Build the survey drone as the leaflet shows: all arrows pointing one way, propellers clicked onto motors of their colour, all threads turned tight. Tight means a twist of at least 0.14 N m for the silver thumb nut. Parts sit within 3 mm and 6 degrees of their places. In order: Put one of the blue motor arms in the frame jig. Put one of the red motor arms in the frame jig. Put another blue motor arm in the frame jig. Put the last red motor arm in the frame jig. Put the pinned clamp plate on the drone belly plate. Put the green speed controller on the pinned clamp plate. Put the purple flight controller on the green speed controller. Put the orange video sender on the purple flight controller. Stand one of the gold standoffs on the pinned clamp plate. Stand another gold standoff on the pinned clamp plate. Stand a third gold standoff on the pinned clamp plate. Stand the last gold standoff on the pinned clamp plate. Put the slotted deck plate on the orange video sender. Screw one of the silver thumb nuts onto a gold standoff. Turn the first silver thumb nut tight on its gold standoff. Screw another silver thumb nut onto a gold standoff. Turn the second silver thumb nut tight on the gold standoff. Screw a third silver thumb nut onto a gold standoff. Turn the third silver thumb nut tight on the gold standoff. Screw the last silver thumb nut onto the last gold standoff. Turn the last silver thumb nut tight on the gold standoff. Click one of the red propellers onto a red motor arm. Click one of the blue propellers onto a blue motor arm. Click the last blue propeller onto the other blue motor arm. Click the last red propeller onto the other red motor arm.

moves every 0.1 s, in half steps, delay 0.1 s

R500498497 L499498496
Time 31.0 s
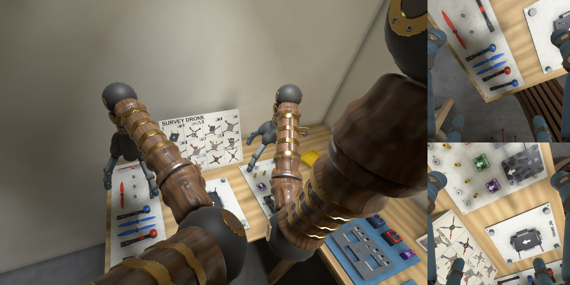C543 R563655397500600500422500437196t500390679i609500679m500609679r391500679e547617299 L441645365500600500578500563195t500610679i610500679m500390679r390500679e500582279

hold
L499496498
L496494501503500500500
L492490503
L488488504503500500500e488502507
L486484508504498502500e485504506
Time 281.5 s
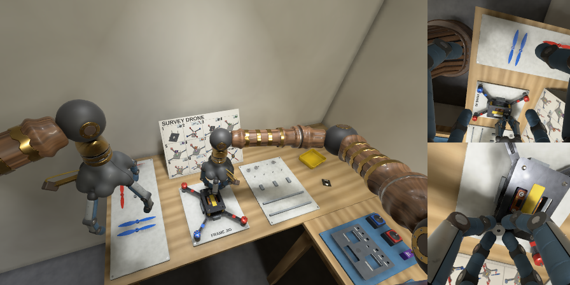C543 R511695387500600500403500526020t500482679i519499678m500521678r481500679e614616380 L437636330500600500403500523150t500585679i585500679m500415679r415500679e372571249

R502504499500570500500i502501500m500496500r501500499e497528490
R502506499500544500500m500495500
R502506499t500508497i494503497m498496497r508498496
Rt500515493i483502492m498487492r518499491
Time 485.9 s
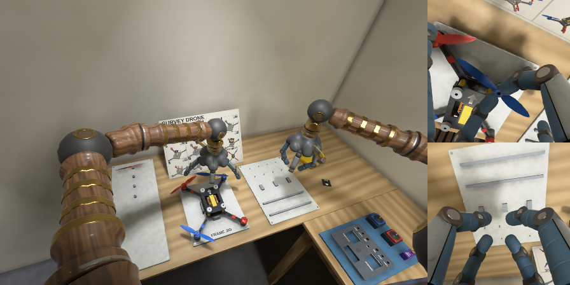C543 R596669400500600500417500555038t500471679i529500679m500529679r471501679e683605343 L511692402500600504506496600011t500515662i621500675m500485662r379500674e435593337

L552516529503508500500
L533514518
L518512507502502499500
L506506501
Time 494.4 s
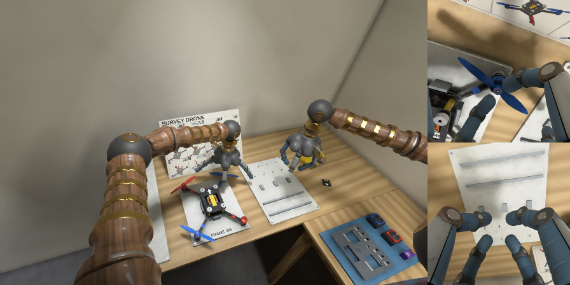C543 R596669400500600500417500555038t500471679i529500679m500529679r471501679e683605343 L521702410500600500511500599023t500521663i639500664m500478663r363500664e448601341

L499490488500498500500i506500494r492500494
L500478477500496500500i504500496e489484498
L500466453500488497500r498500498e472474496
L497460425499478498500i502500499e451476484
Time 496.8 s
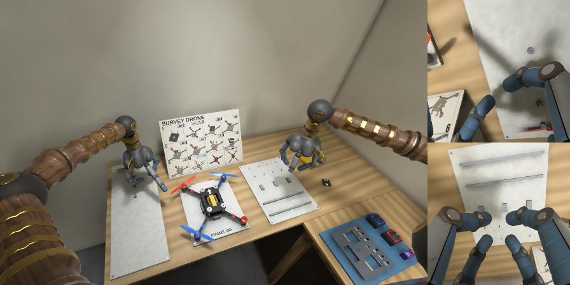C543 R596669400500600500417500555038t500471679i529500679m500529679r471501679e683605343 L428699400516598487436500423024t500522663i646500658m500478663r354500657e401602309

L493502510502500503500
hold
hold
hold
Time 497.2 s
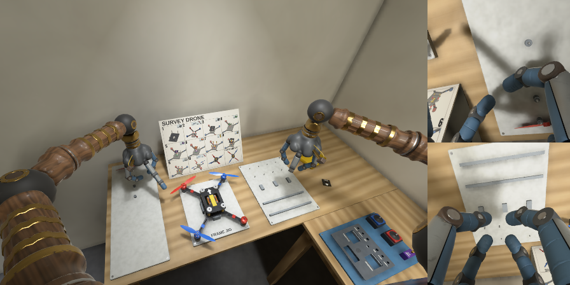C543 R596669400500600500417500555038t500471679i529500679m500529679r471501679e683605343 L427699402514598488436500423024t500522663i646500658m500478663r354500657e402602310

hold
hold
L502498499
hold
hold
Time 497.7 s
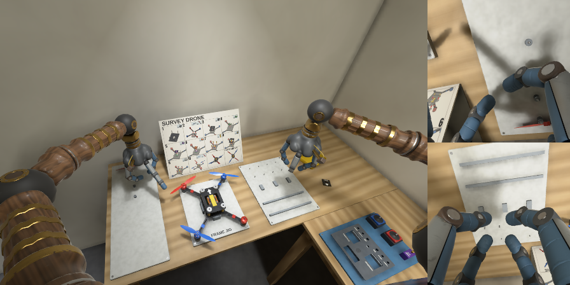C543 R596669400500600500417500555038t500471679i529500679m500529679r471501679e683605343 L428699402514598488436500423024t500522663i646500658m500478663r354500657e402602310

hold
L497514500
L496526501
L497526500
L500520500e514510512
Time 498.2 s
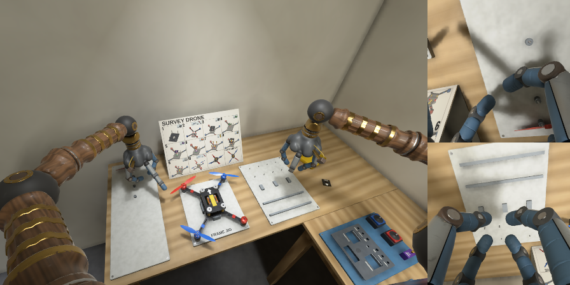C543 R596669400500600500417500555038t500471679i529500679m500529679r471501679e683605343 L427703402514598488436500423024t500522663i646500658m500478663r354500657e404605311

L499518498e514508512
L499512498e512508509
L496510495
L492508493
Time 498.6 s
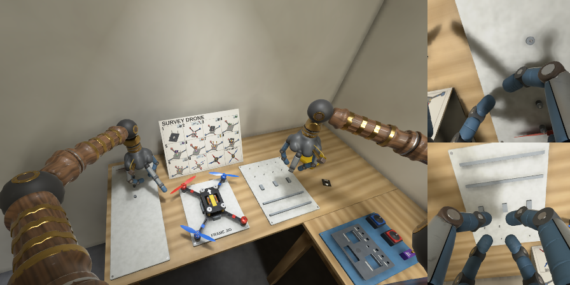C543 R596669400500600500417500555038t500471679i529500679m500529679r471501679e683605343 L427707403514598488436500423024t500522663i646500658m500478663r353500657e404606312

L490508493
L488508491
L487506492
L487506492r503501502
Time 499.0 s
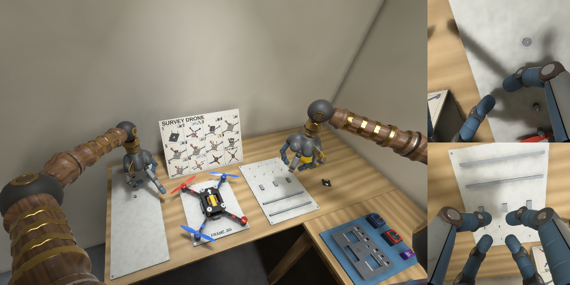C543 R596669400500600500417500555038t500471679i529500679m500529679r471501679e683605343 L425708402513598488436500423024t500522663i646500658m500478663r352499656e404607310

L488504491r503501503
L488502491r504501503
L487496492r504501504
L490486493
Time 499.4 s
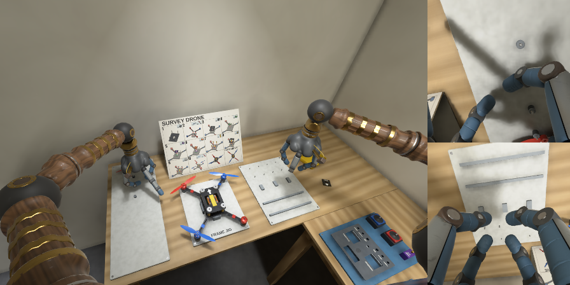C543 R596669400500600500417500555038t500471679i529500679m500529679r471501679e683605343 L423709401513598488436500423024t500522663i646500658m500478663r353499656e403607309

L494470495
L498454497r500501500e498476507
L500452497499500498500r499500499
L500460497r498499498
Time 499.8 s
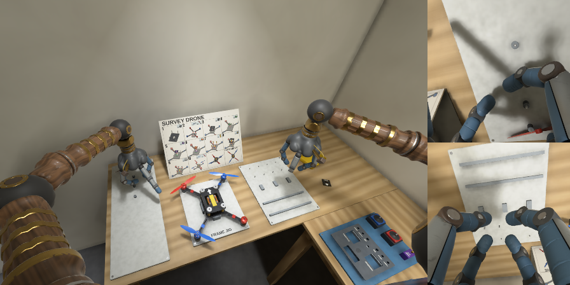C543 R596669400500600500417500555038t500471679i529500679m500529679r471501679e683605343 L421702400514598488436500423024t500522663i646500658m500478663r356501659e400602308

L500478497
hold
hold
L496504495500510500500
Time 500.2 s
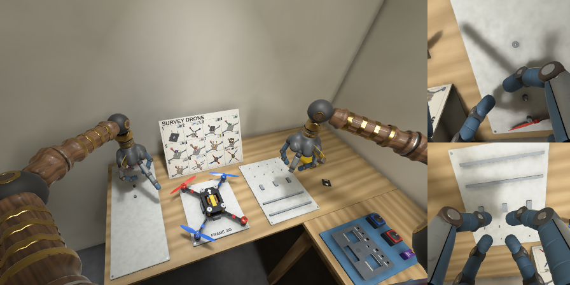C543 R596669400500600500417500555038t500471679i529500679m500529679r471501679e683605343 L422698400514598488436500423024t500522663i646500658m500478663r354500657e400601308

L496510491500524500500
L495518486500538500500
L494524485500544500500e515508514
L494522489500534500500
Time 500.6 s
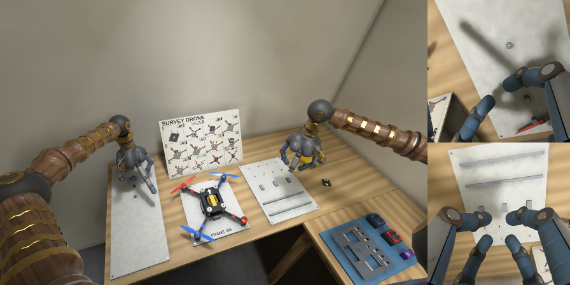C543 R596669400500600500417500555038t500471679i529500679m500529679r471501679e683605343 L421702398512598485421500439024t500522663i646500658m500478663r354500657e401603309

L495514494500518500500
L499514496500508500500
L499514496
L499514496
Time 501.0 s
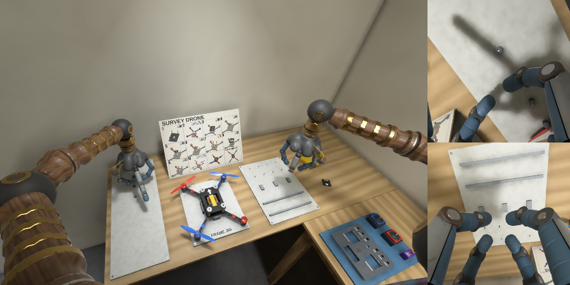C543 R596669400500600500417500555038t500471679i529500679m500529679r471501679e683605343 L420706397510598483413500450024t500522663i646500658m500478663r354500657e402605310

L498512497
L495508494
L493502490
L489500488
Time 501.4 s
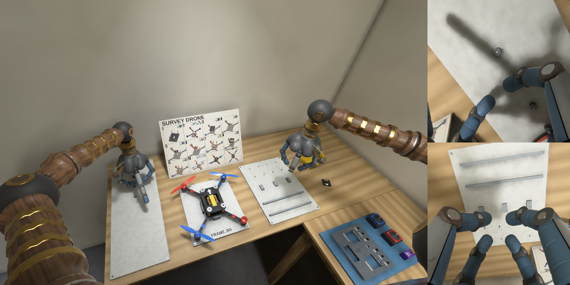C543 R596669400500600500417500555038t500471679i529500679m500529679r471501679e683605343 L419708397510598483414500450024t500522663i646500658m500478663r354500657e402606309

L489500488
L489500488
L486502488
L484502489
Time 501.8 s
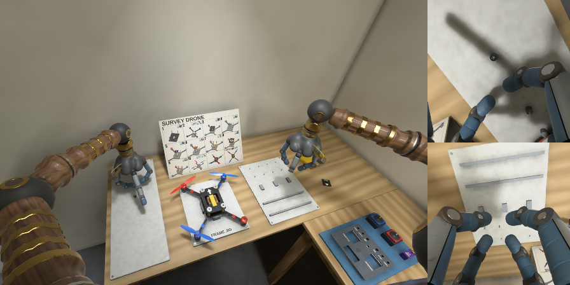C543 R596669400500600500417500555038t500471679i529500679m500529679r471501679e683605343 L417708395509598483414500450024t500522663i646500658m500478663r354499657e400606307

L483502490r501501501
L483502490e502500499
L484500489e501498502
L487494490e501498502
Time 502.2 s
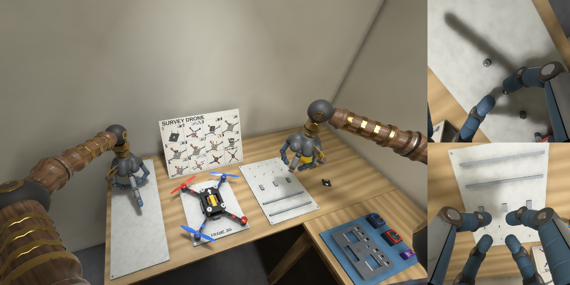C543 R596669400500600500417500555038t500471679i529500679m500529679r471501679e683605343 L413709393509598484413500450024t500522663i646500658m500478663r353500657e399606305

L490486493e501496502
L494468495e497486500
L499454496e496478501
L500454497e497478502
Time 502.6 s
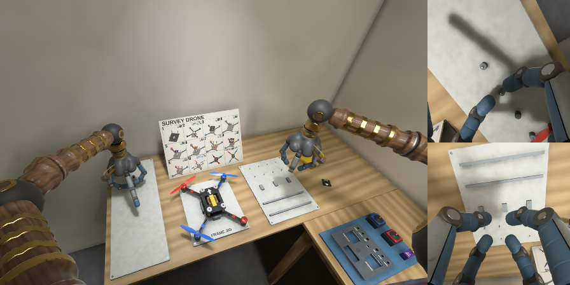C543 R596669400500600500417500555038t500471679i529500679m500529679r471501679e683605343 L412704392509598483414500450024t500522663i646500658m500478663r354500658e397602304

L499464498e501486504
L499478498e504494505
Le506498508
L500500497
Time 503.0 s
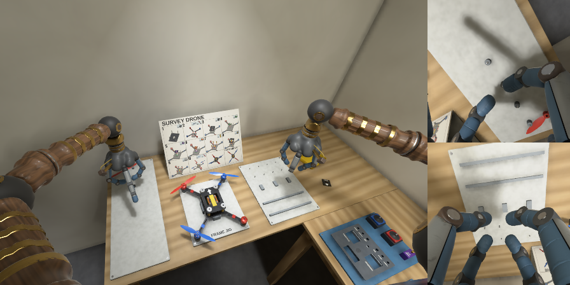C543 R596669400500600500417500555038t500471679i529500679m500529679r471501679e683605343 L412698392509598483414500450024t500522663i646500658m500478663r354500658e396599304

hold
L500500497
L500510493
L497520490
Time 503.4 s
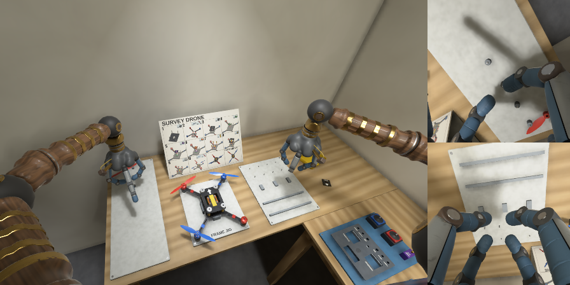C543 R596669400500600500417500555038t500471679i529500679m500529679r471501679e683605343 L412699392510598483414500450024t500522663i646500658m500478663r354500658e396600304

L495528486
L495528486
L496526488
L497524492
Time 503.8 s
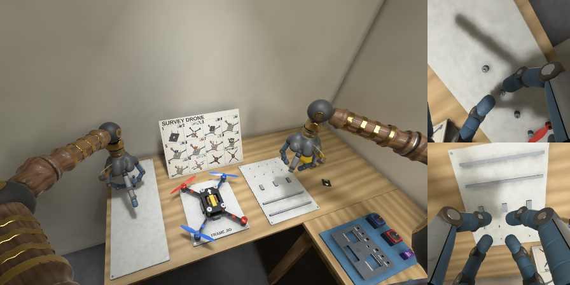C543 R596669400500600500417500555038t500471679i529500679m500529679r471501679e683605343 L411705390510598483414500450024t500522663i646500658m500478663r354500658e396604302

L499520496
L500516497
L502510489
L502506479e496502491
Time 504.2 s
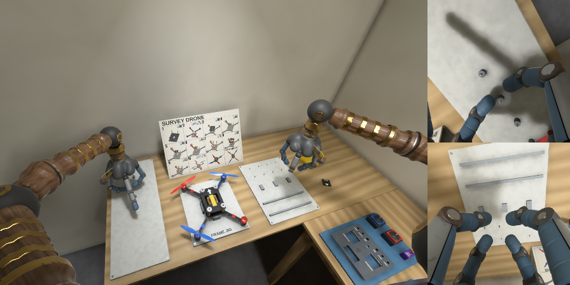C543 R596669400500600500417500555038t500471679i529500679m500529679r471501679e683605343 L411709389509598484414500450024t500522663i646500658m500478663r353500656e396606301

L501504472e492500486
L503500470e491500484
L502500466r503500503e489498486
L502498466499500498500
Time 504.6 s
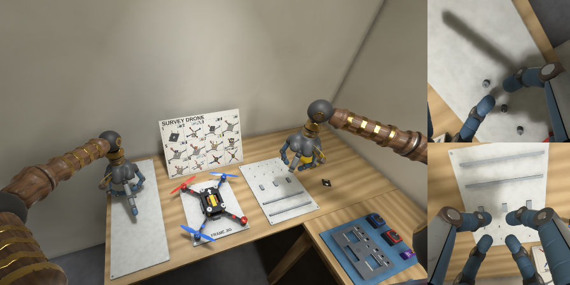C543 R596669400500600500417500555038t500471679i529500679m500529679r471501679e683605343 L411709383509598484414500450024t500522663i646500658m500478663r352500655e392605296

L501494472r504500504
L501486482
L500468490r503500503
L499452496r501500500
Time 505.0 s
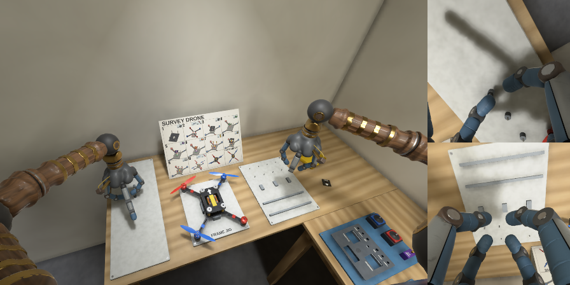C543 R596669400500600500417500555038t500471679i529500679m500529679r471501679e683605343 L412706379509598484414500450024t500522663i646500658m500478663r355500659e389603292

L500454497r499500499
L500464497r498500498
L499478498
hold
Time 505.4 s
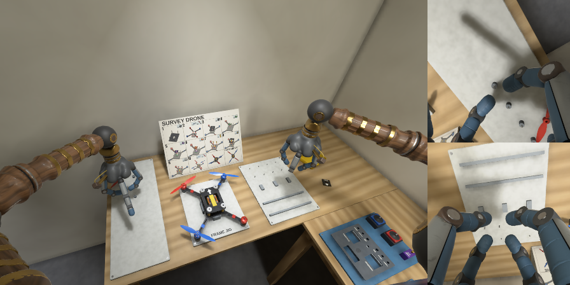C543 R596669400500600500417500555038t500471679i529500679m500529679r471501679e683605343 L412698379509598484414500450024t500522663i646500658m500478663r354500658e387599291

hold
hold
L500498497
L498500501502504499500
L493502510503514498500e509498516
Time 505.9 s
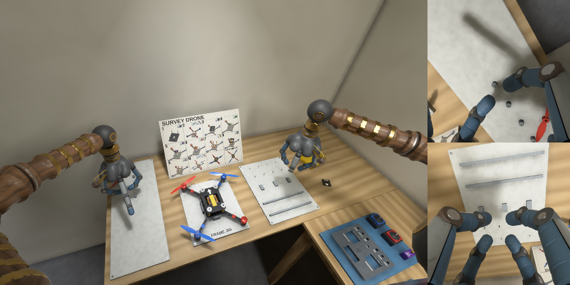C543 R596669400500600500417500555038t500471679i529500679m500529679r471501679e683605343 L412698379510598484413500450024t500522663i646500658m500478663r354500658e387599291

L485506526506530498500
L474510545512548499500
L467514557513562498500
L461516564516570498500e533512548
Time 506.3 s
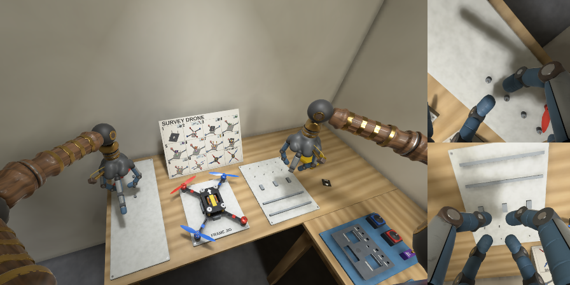C543 R596669400500600500417500555038t500471679i529500679m500529679r471501679e683605343 L407700387507599487403504477024t500522663i646500658m500478663r354500658e391601297

L460516567517572500500e535510546
L460514567516572501500e540514547
L464514562515570504500e540516547
L469512553512560506500
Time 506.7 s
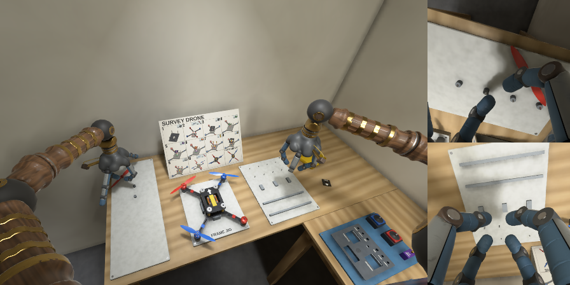C543 R596669400500600500417500555038t500471679i529500679m500529679r471501679e683605343 L398704402504600494405506532024t500522663i646500658m500478663r354500658e399603307

L476508541509546506500
L484504525507530502500
L490502513504516502500
L495500504504506502500
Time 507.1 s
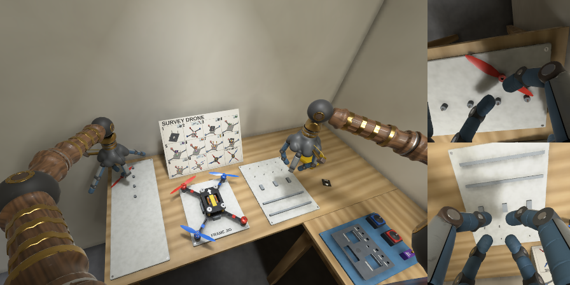C543 R596669400500600500417500555038t500471679i529500679m500529679r471501679e683605343 L393706410501600499420502559024t500522663i646500658m500478663r354500658e404605311

hold
hold
hold
L500512500
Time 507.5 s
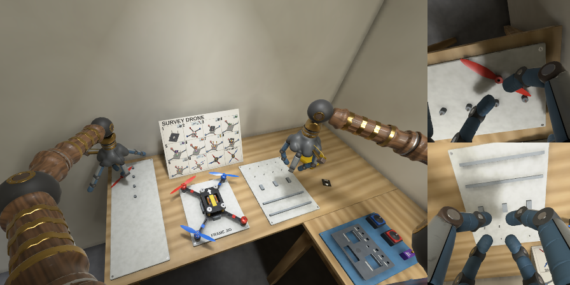C543 R596669400500600500417500555038t500471679i529500679m500529679r471501679e683605343 L393706411500600500420500560024t500522663i646500658m500478663r354500658e403605311

L502526499
L502538496
L498538497
L499530498
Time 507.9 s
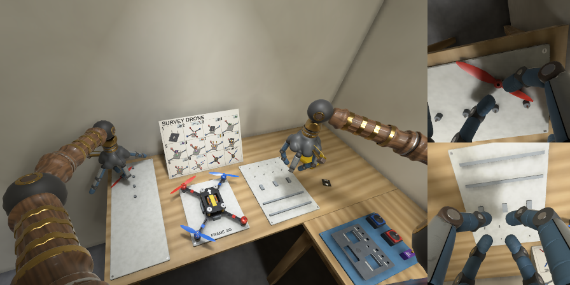C543 R596669400500600500417500555038t500471679i529500679m500529679r471501679e683605343 L393713411501600500420501560024t500522663i646500658m500478663r354500658e407610313

L500518497
L500506497
hold
hold
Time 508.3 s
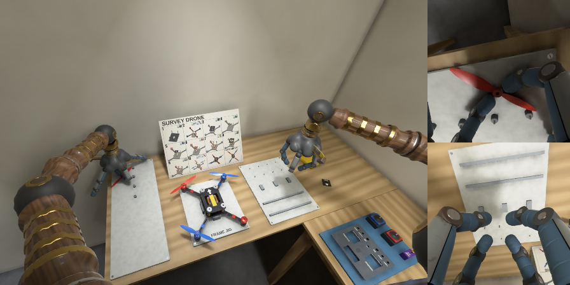C543 R596669400500600500417500555038t500471679i529500679m500529679r471501679e683605343 L393716411500600500420500560023t500521662i646500658m500479662r354500658e408611313

Lt500498501m500502501
Lt500496501m500504501
hold
L501504494t500496500m500504500
Lt500496500m500504500
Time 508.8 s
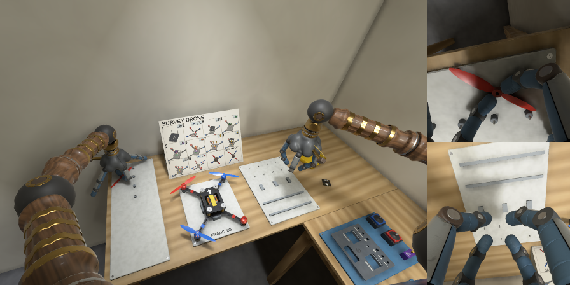C543 R596669400500600500417500555038t500471679i529500679m500529679r471501679e683605343 L393716411500600500420500560015t500517662i646500658m500483662r354500658e408611313

Lt500496501m500504501
Lt500501500m501500500
Lt500499499i497500502m500503498r504500504
Lt500499498i493500506m500504497r507500506
